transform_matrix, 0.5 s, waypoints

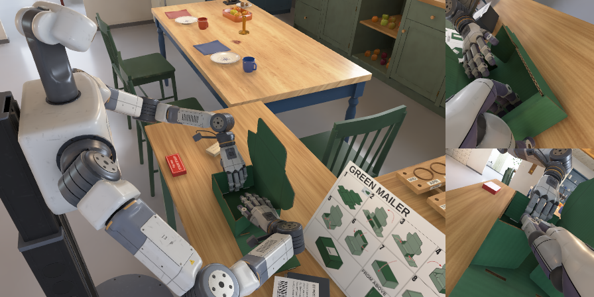R 491 -156 789, -11 42 -90, 8 91 41, 29, tips 52 105 74, 27 144 97, 4 154 102, -18 145 98, -40 123 84. L 497 48 811, 0 -1 -100, 5 100 -1, 44, tips 15 -23 124, 21 -81 125, 4 -82 126, -12 -78 122, -28 -69 109. Base. Camera 123 -854 1700, 29 74 -60, 93 -38 -2
right matrix: -0.991 0.084 -0.106 0.491 0.032 0.909 0.417 -0.156 0.132 0.409 -0.903 0.789; gripper: 0.029; thumb: 0.052 0.105 0.074; index: 0.027 0.144 0.097; middle: 0.004 0.154 0.102; ring: -0.018 0.145 0.098; little: -0.040 0.123 0.084
left matrix: -0.999 0.050 0.003 0.497 0.050 0.999 -0.011 0.048 -0.003 -0.011 -1.000 0.811; gripper: 0.044; thumb: 0.015 -0.023 0.124; index: 0.021 -0.081 0.125; middle: 0.004 -0.082 0.126; ring: -0.012 -0.078 0.122; little: -0.028 -0.069 0.109
base: 0.000 0.000 0.000

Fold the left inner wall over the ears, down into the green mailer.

right matrix: -0.990 0.087 -0.115 0.490 0.032 0.911 0.411 -0.156 0.141 0.403 -0.904 0.784; thumb: 0.051 0.104 0.076; middle: 0.004 0.153 0.103; ring: -0.017 0.145 0.097; little: -0.040 0.125 0.082
left matrix: -0.999 0.050 0.000 0.498 0.050 0.999 -0.005 0.058 0.000 -0.005 -1.000 0.808; gripper: 0.035; thumb: 0.015 -0.031 0.123; index: 0.021 -0.077 0.125; middle: 0.004 -0.079 0.125; little: -0.028 -0.078 0.109
